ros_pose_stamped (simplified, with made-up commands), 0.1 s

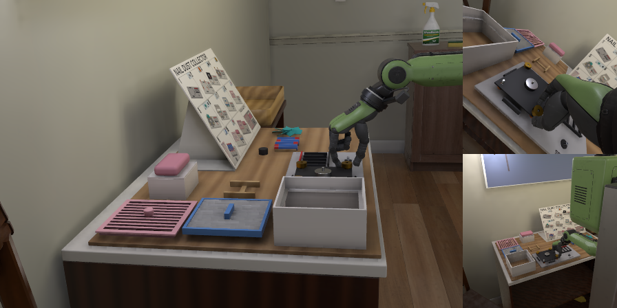R 467 -119 838, 0 0 -100, 100 9 0, 15, tips 14 26 124, 18 67 126, 7 45 69, -10 42 61. Base. Camera 570 1081 1238, 13 -95 -30, -99 -12 -6
pose: {position: {x: 0.4674, y: -0.1188, z: 0.8379}, orientation: {x: 0.674, y: 0.739, z: 0.001, w: 0.000}}
gripper: {position: 0.0147}
thumb: {thumb_x: 0.0142, thumb_y: 0.0262, thumb_z: 0.1241}
index: {index_x: 0.0181, index_y: 0.0674, index_z: 0.1257}
middle: {middle_x: 0.0065, middle_y: 0.0445, middle_z: 0.0691}
ring: {ring_x: -0.0105, ring_y: 0.0423, ring_z: 0.0612}
base: {forward: 0.0000, left: 0.0000, turn_left: 0.000}

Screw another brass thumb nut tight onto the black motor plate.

pose: {position: {x: 0.4676, y: -0.1191, z: 0.8380}, orientation: {x: 0.674, y: 0.739, z: 0.001, w: 0.000}}
gripper: {position: 0.0066}
thumb: {thumb_x: -0.0001, thumb_y: 0.0325, thumb_z: 0.1241}
index: {index_x: 0.0309, index_y: 0.0612, index_z: 0.1257}
middle: {middle_x: 0.0065, middle_y: 0.0445, middle_z: 0.0683}
ring: {ring_x: -0.0104, ring_y: 0.0423, ring_z: 0.0609}
base: {forward: 0.0001, left: 0.0000, turn_left: 0.000}
